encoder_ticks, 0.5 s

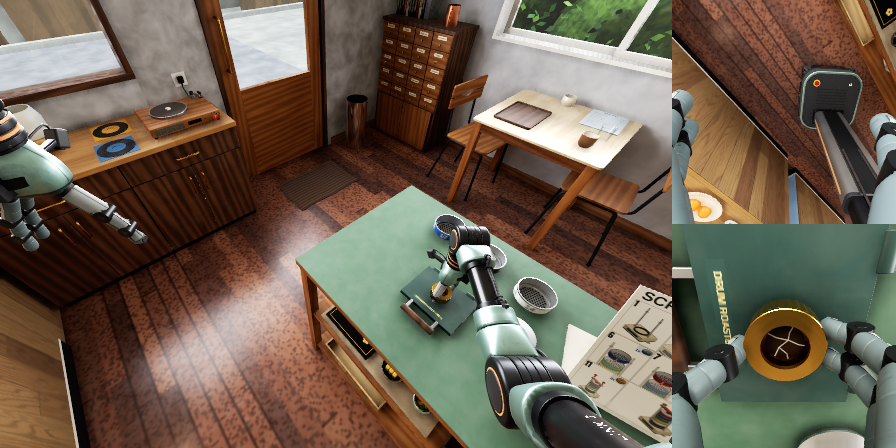R joints 26 10 65 8 -92 44, 555 -319 45, 0 -1 -100, 67 -74 0, 49, tips 0 -33 145, 12 33 146, -12 32 146. L joints -5 143 117 -41 65 -73, 411 361 472, 0 0 -100, 0 -100 0, 126, tips 0 75 145, 12 -74 147, -12 -74 147. Torso joints 820. Base. Camera 134 -2 782, 69 -1 -72, -2 -100 0
2349,2157,2789,2140,1002,2544,49,0,-33,145,12,33,146,-12,32,146,1995,3676,3374,1577,2783,1220,126,0,75,145,12,-74,147,-12,-74,147,820,0,0,2048

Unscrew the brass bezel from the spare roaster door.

2350,2155,2792,2140,1001,1831,34,0,-5,135,12,10,140,-12,9,140,1996,3673,3374,1574,2784,1221,126,0,75,145,12,-74,147,-12,-74,147,820,0,0,2048
